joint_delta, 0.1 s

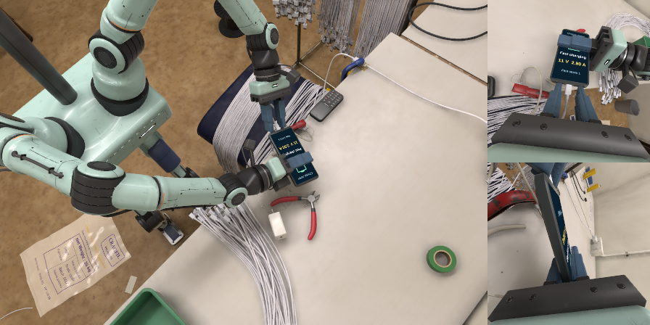R joints -20 74 14 73 104 25 -60, 452 314 72, 27 90 -34, 27 27 92, 13. L joints 22 17 -22 122 70 42 65, 336 329 103, 53 -43 -73, -26 -90 34, 28. Torso joints 308. Camera 690 -8 986, -35 21 -91, 71 69 -12

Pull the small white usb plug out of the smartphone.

R500499500501499500501487 L500500500500500500500472
